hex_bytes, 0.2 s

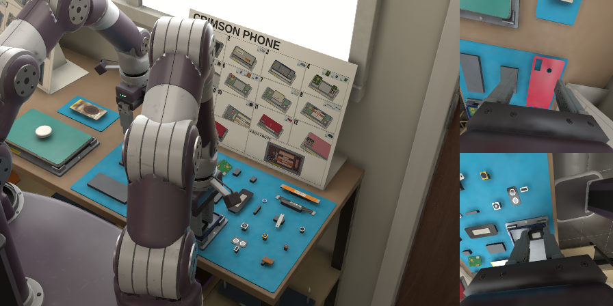R -51 1021 909, 0 100 0, -54 0 -84, 30. L -201 999 1206, 0 100 0, 54 0 84, 78. Base. Camera 1066, 1 67 74, 100 -1 0

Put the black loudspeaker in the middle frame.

800805830800800800BE98008008008008008002B1800800800
